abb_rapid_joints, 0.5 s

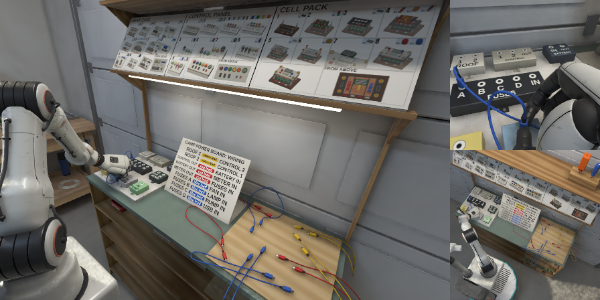R joints -54 27 112 109 -42 -3, 548 463 49, 31 45 -84, 84 -54 1, 0, tips 25 52 154, 27 79 156, 9 64 89, -14 62 79, -31 60 72. Torso joints 489. Base. Camera 11 -547 662, 78 48 -40, 55 -83 6
MoveAbsJ [-54.4,26.7,111.9,109.4,-42.4,-2.9], vmax, fine, tool0;
g_MoveTo 0.0;
Set_thumb [24.9,51.7,153.6];
Set_index [26.8,79.5,156.0];
Set_middle [9.5,64.4,89.1];
Set_ring [-14.4,61.6,78.9];
Set_little [-31.4,59.6,72.0];
Set_torso [488.7];
Set_base [0.0,0.0,0.0];

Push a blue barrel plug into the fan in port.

MoveAbsJ [-54.4,27.0,111.9,109.3,-42.4,-2.7], vmax, fine, tool0;
g_MoveTo 0.4;
Set_thumb [27.0,67.8,146.4];
Set_index [29.3,63.5,147.2];
Set_middle [9.5,64.4,89.2];
Set_ring [-14.6,61.8,78.4];
Set_little [-30.9,59.5,71.8];
Set_base [-0.1,-0.1,0.0];
